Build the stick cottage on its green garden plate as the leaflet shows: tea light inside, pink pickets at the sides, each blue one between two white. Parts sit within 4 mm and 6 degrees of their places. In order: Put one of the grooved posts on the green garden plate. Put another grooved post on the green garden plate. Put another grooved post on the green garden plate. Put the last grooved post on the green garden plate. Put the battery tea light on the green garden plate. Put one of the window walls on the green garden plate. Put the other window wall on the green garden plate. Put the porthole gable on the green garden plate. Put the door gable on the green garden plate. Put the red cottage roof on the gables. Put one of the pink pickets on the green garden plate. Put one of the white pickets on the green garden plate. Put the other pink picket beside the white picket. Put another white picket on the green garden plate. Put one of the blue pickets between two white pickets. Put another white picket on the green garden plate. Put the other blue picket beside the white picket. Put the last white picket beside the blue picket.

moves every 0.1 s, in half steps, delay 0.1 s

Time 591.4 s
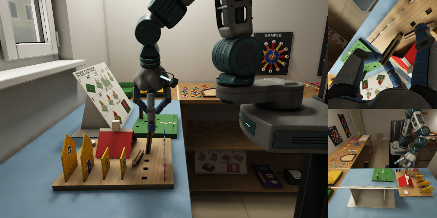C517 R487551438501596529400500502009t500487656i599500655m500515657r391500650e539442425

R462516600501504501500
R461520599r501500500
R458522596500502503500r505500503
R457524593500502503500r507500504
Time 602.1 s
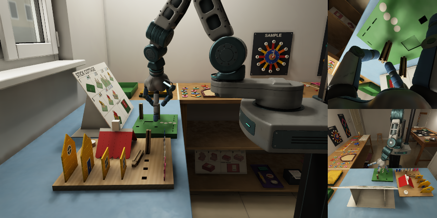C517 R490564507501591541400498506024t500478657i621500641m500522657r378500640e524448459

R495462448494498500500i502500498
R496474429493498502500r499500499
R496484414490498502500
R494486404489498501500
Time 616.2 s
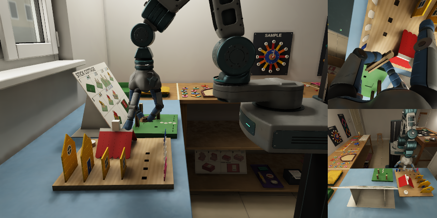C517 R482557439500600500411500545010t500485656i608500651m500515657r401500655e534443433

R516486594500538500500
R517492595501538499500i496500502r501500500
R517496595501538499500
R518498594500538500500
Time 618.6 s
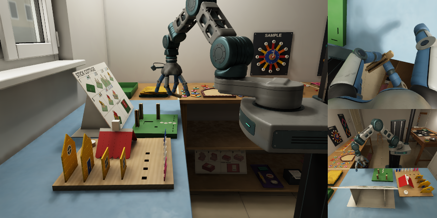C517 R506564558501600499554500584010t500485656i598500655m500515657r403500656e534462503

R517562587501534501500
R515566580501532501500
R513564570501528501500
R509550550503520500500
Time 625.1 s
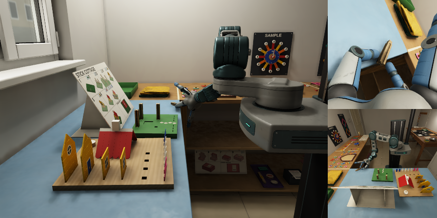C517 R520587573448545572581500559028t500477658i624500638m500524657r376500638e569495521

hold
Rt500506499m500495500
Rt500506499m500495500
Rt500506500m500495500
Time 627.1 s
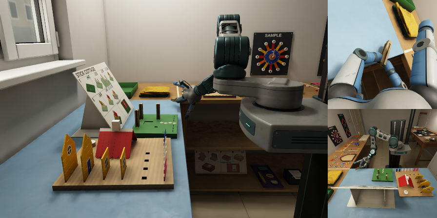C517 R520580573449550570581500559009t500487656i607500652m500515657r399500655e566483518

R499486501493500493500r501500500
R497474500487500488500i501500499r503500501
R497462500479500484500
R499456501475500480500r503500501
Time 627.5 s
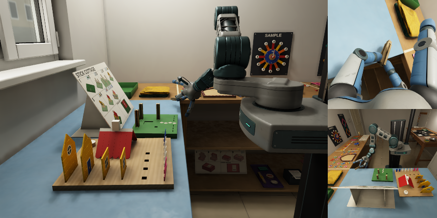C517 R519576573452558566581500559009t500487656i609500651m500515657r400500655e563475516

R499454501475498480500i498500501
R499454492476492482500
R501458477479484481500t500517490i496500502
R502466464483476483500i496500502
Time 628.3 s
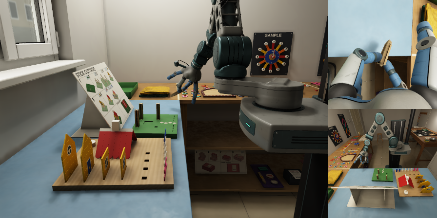C517 R520562563458583537565499576009t500487656i603500653m500515657r403500656e556452496

R500484452491464486500
R500486452492464485500
R497488452492464485500
R494492452495464485500
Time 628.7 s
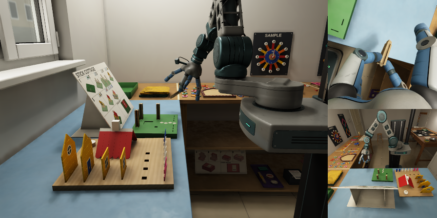C517 R520558552459589520543499590009t500487656i598500655m500515657r403500656e556449491

R494492452495466485500
R493494451496466483500
R494496452496466483500
R493498454498464485500
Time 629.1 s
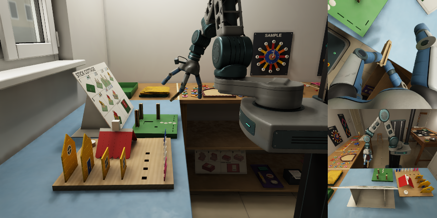C517 R519557540468594506515499599009t500487656i598500655m500515657r403500656e553447486

R491500452499464483500
R489500453500466482500
R487500454502466483500
R487502454502466483500
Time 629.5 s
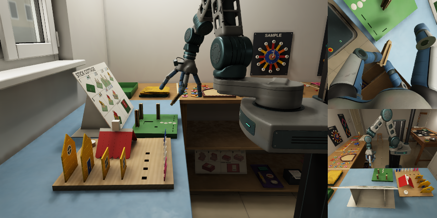C517 R517557530479598499489499599009t500487656i598500655m500515657r403500656e549446481

R484502454503466484500
R482502454506466484500
R480502456506466484500
R479502455506466484500
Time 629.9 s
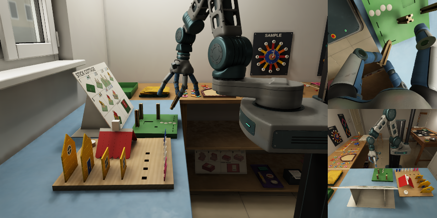C517 R514557521490599498467498594009t500487656i598500655m500515657r403500656e545445474

R478502456508466485500
R475502456509466487500
R475502456510466485500
R473502458512466487500
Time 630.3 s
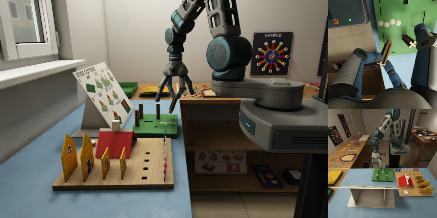C517 R509558511502600504441498581009t500487656i598500655m500515657r403500656e540444466

R472502456511466488500
R471502458512466489500
R471502458512466489500
R469502457514468491500
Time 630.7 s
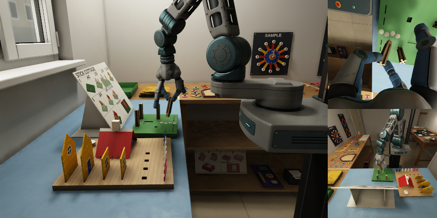C517 R503558502508599514422498563009t500487656i598500655m500515657r403500656e536444458

R471502458515468492500
R471502458515466492500
R469504459515466492500
R468506458517466493500
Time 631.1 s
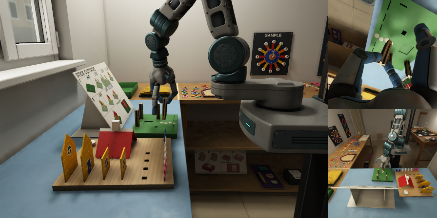C517 R496559493510596526409498541009t500487656i598500655m500515657r403500656e532444450

R468506458517466496500
R471510461515468498500t500517491i499500501m500472482
R477514466513472498500
R483512474510480498500
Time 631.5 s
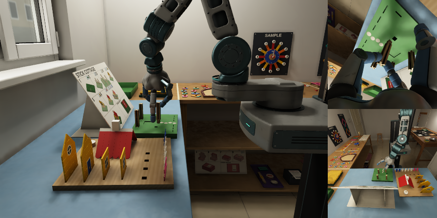C517 R490561485505592539402498518009t500486656i598500656m500515657r403500656e528445442

R489508482506486500500
hold
hold
R499500501500500500500
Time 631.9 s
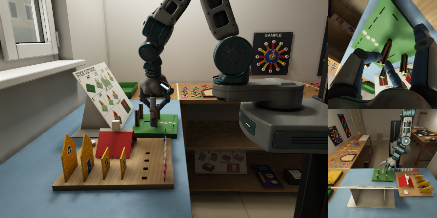C517 R488562482502590543400498509009t500486656i597500656m500515657r403500656e525446439

hold
hold
R500502500501498499500
R500506500503496497500
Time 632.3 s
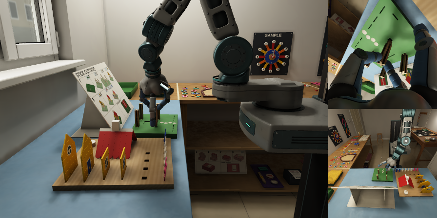C517 R488562482502590543400498509009t500486656i597500656m500515657r403500656e525446439

R499508499
R500510497
R501512499
R500512500
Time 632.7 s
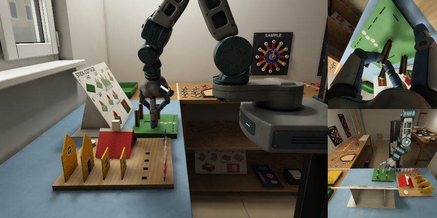C517 R488564482502590544400499507009t500486656i597500656m500515657r403500656e523447438

R500512500
R500512500
R500510500
R500510500
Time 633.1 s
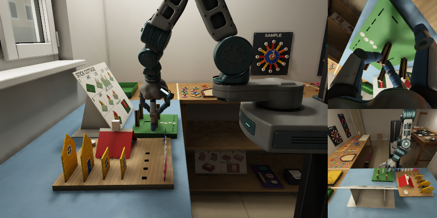C517 R487567482502590544400499507009t500486656i597500656m500515657r403500656e521448439

R501510501
hold
R500500500
hold
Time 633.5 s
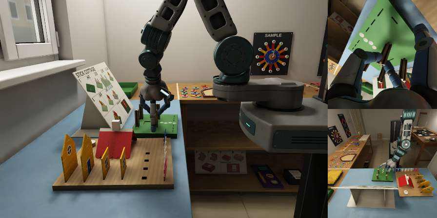C517 R488567482502590544400499507009t500486656i597500656m500515657r403500656e520449439

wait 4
Rt500509496m500485492
Rt500500499m500499500
Rt500498500m500502500
Rt500496500m500504500
Rt500496500m500504499
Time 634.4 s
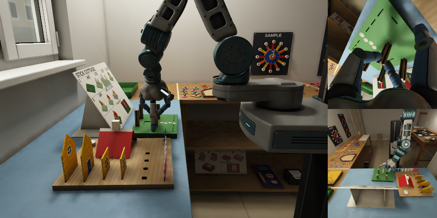C517 R488567482502590544400499507014t500484657i597500656m500517657r403500656e520449439

Ri502500499r498500499
Rt500497500i511500494m500502500r489500494
Ri517500490m500502501r482500490
R500492500t500498501i517500489r484500490
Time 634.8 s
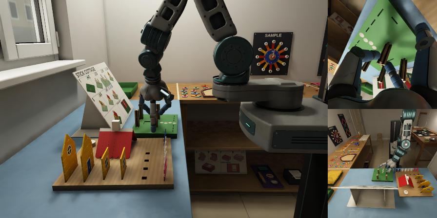C517 R488567482502590544400499507021t500480657i602500654m500520657r398500653e520449439

R501480501i515500489r487500491
R494464498499502501500i512500491r489500491
R481448488494508500500t500499500r492500494
R463444475492516501500t500488500i505500496m500512500
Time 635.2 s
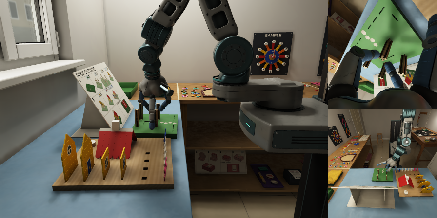C517 R487562482502590543400498509024t500478658i621500641m500521657r381500642e523447438

R445450465489524501500m500513500r497500497
R432460459485530502500t500490500i501500499m500511500
R428468458482532503500
R427478456483532504500
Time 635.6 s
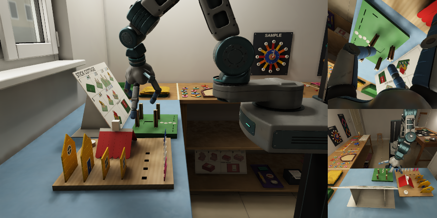C517 R475552474508594533404499527047t500467658i624500639m500533658r377500638e524447436

R425490452485532505500
R422504447485532508500
R420516445485530508500
R419528447485530508500r500500501
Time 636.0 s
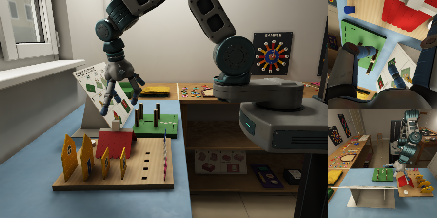C517 R458550463511597520413500549049t500466658i624500639m500534658r376500638e514452436

R416534447486530509500
R416540450487530512500
R416544453487530512500
R428550455487530512500
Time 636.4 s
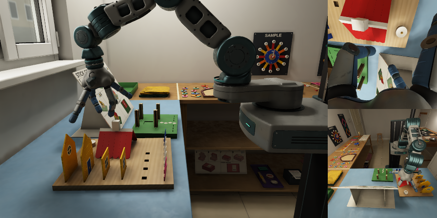C517 R440558451508599508427500568049t500466658i624500638m500534658r376500638e501462436

R443558455488528513500
R465554461492522512500r500500499
R487542472495514509500
R499526486496506507500
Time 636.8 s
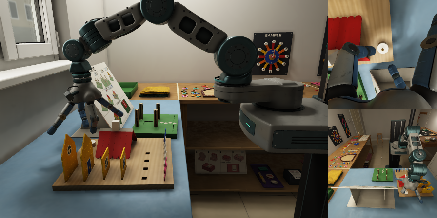C517 R430568443503600502440501580049t500466658i624500639m500534658r376500639e494473435

hold
R501502499499500501500
hold
hold
R501508501
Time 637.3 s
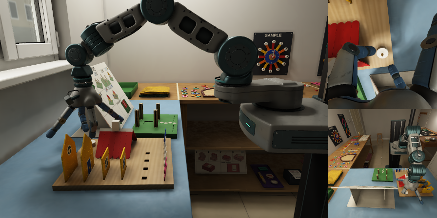C517 R430571441500600500442500581049t500466658i624500639m500534658r376500638e494473435

R500518500
R499532501
R499542501
R500536500
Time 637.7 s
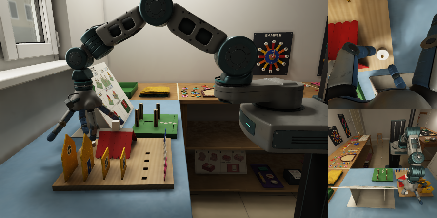C517 R430575441500600500442500581049t500466658i624500638m500534658r376500638e493475435

R500524500
R500512500
R500504500
hold
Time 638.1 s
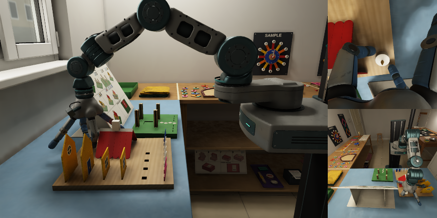C517 R430581441500600500442500581049t500466658i624500639m500534658r376500638e491478435

Rt500505500m500495500
hold
Rt500505500m500495500
Rt500505500m500495500
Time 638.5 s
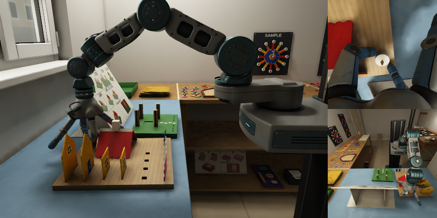C517 R430581441500600500442500581041t500470658i624500639m500530658r376500638e491478435

Rt500505500m500495500
Rt500505500m500495500
Rt500505500m500495500
Rt500502499m500497499
Rt500505497i498500501m500491496r502500502
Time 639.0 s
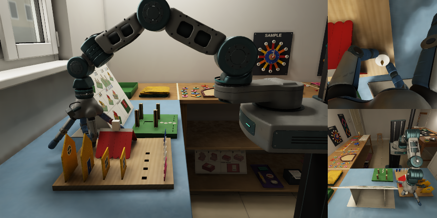C517 R430581441500600500442500581031t500475658i624500639m500526658r376500638e491478435

Rt500509495i495500505m500485492r505500505
R500498500t500510495i493500506m500484492r507500506
R499488501i493500505r507500506
R497472503500498500500i493500505r507500506
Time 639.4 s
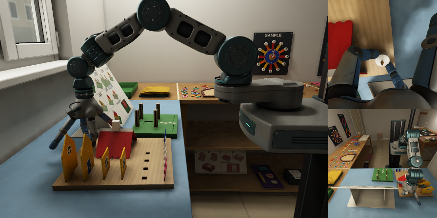C517 R430581441500600500442500581029t500476657i621500641m500525657r379500641e491478435

R497448513500494500500i493500505r507500505
R500430524500488500500i493500505r506500504
R526428537500480500500i493500505r505500503
R555438546501474499500i493500505r506500504
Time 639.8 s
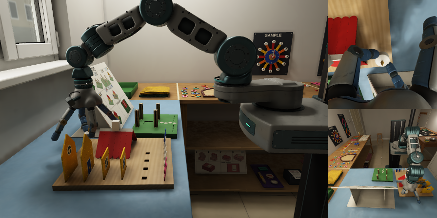C517 R430571444500600500438500579029t500477657i611500648m500524657r388500648e494473437

R570448557503472500500i493500504r507500504
R573460565500472500500i494500503r507500504
R570470572500470500500
R569476579501470499500i496500502r504500502
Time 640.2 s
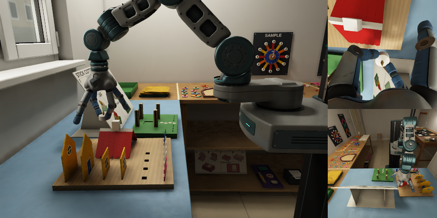C517 R443559455499600500423499564029t500477657i603500653m500524657r395500653e505459441

R567482578500470497500i495500502r504500502
R569488579500472497500
R569492579500472500500r503500501
R569496579500472500500
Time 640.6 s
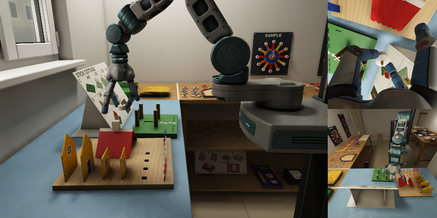C517 R456555470499600500412499548029t500477657i599500655m500524657r399500654e516452449

R570504578501472499500r502500501
R567516572501474499500
R552542559500476500500
R535568545500476500500
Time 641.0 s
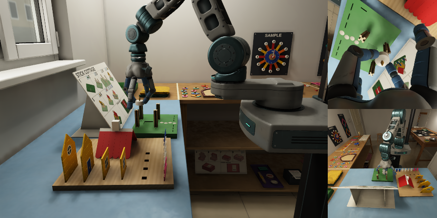C517 R473556488498600500404498526029t500477657i597500656m500524657r402500656e524449458

R520584529501478499500
R511582518500482500500
R506562511500488500500
R505538507501492501500
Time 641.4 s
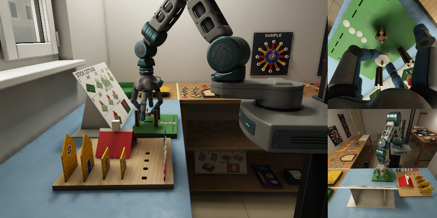C517 R478572495499600500401499510029t500477657i597500656m500524657r402500656e519454468

R500518503
hold
hold
hold
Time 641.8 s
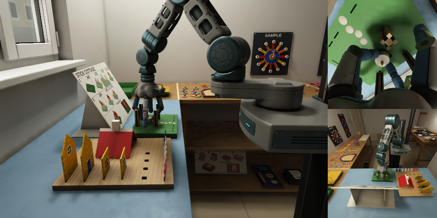C517 R478578496498600500400498507029t500477657i597500656m500524657r402500656e516456470

hold
R501502499501500499500
R501506499
R501510499
R500510500
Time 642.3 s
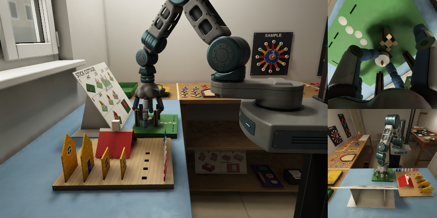C517 R479578496499600501400499507029t500477657i597500656m500524657r402500656e516456470

R500510500
R500510500
R500510500
R500506500
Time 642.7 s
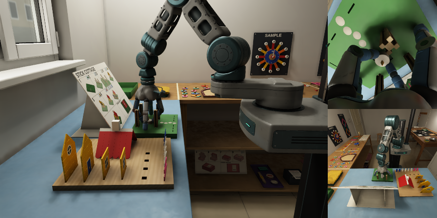C517 R479581496499600501400499507029t500477657i597500656m500524657r402500656e515457471

R500500500
hold
hold
hold
hold
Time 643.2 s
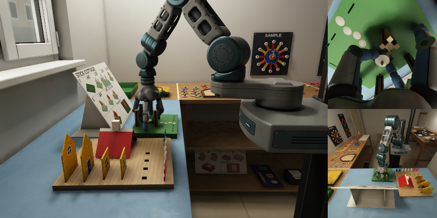C517 R479581496499600501400499507030t500476657i597500656m500525657r402500656e515458471

hold
Rt500505498m500490496
Rt500501500m500498499
Rt500498500m500502500
Rt500496500m500504500
Rt500494500i503500498m500505500r497500498
Rt500493500i515500492m500505500r486500492
Rt500493501i518500489r480500488
Rt500494501i516500490r483500489
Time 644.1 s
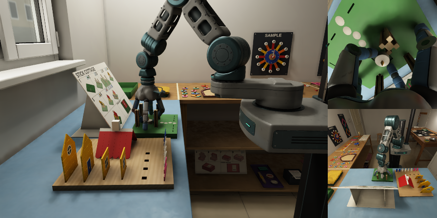C517 R479581496499600501400499507040t500471656i601500654m500530657r399500654e515458471

R500496500i512500491r486500490
R500484500t500497501i508500494r492500493
R500466500t500500501i506500496r494500494
R500444497t500502500i504500497
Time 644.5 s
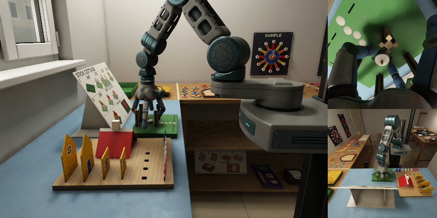C517 R479579496499600501400499507047t500465657i618500643m500532657r380500642e515457470

R498428487501500499500t500508500i504500497m500492500
R494416471503498500500t500513499m500489500
R493418451503498500500t500512500m500488500r499500499
R494438425504498498500t500509500
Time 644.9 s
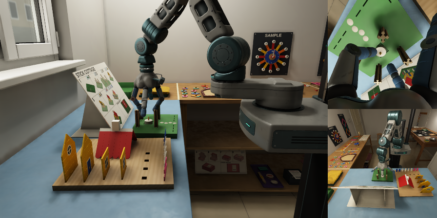C517 R478565493498600502400498506035t500472658i623500639m500527657r377500639e523450463

R491464404504498498500t500503499m500495498r501500500
R489482394504498498500t500504500m500496500r500500499
R492490391504498498500t500503498m500495498r501500501
R493496390504498498500t500500501m500501501r499500499
